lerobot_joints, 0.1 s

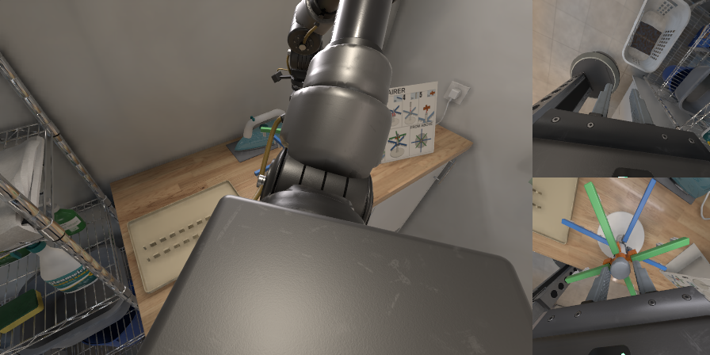R joints 8 130 -70 102 -27 29 -86, 154 -734 1188, -1 0 -100, -6 -100 0, 41. L joints 88 26 -114 128 -71 -16 69, 372 189 1024, 0 0 -100, 87 -50 0, 32. Torso joints 928. Head -74 46. Camera 72 -78 1625, 19 -67 -72, -96 -28 0
{"right_j1.pos": 7.5, "right_j2.pos": 129.7, "right_j3.pos": -69.8, "right_j4.pos": 101.8, "right_j5.pos": -26.7, "right_j6.pos": 29.0, "right_j7.pos": -86.1, "right_grip.pos": 37, "left_j1.pos": 87.8, "left_j2.pos": 26.5, "left_j3.pos": -113.7, "left_j4.pos": 128.0, "left_j5.pos": -71.4, "left_j6.pos": -16.4, "left_j7.pos": 69.4, "left_grip.pos": 29, "t1.pos": 928.0, "pan.pos": -74.0, "tilt.pos": 45.9}

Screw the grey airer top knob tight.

{"right_j1.pos": 3.5, "right_j2.pos": 130.9, "right_j3.pos": -71.4, "right_j4.pos": 102.3, "right_j5.pos": -20.0, "right_j6.pos": 29.5, "right_j7.pos": -112.8, "right_grip.pos": 37, "left_j1.pos": 87.8, "left_j2.pos": 26.5, "left_j3.pos": -113.7, "left_j4.pos": 128.1, "left_j5.pos": -71.4, "left_j6.pos": -16.4, "left_j7.pos": 69.4, "left_grip.pos": 29, "t1.pos": 928.0, "pan.pos": -73.9, "tilt.pos": 45.9}
